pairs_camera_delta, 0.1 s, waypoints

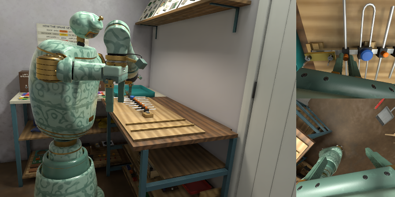R -105 14 654, -6 97 23, -14 22 -97, 110. L -152 -45 1702, -6 97 23, 12 23 -96, 15. Base. Camera 440, 6 -97 -23

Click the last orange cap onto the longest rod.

R: position x=+0 y=+1 z=+0 rotation rx=+0.1 ry=+0.0 rz=+0.1 | L: position x=+0 y=+10 z=+2 rotation rx=+0.2 ry=+0.1 rz=-0.5 grip=-15 | base forward=+0 left=+0 turn_left=+0.0
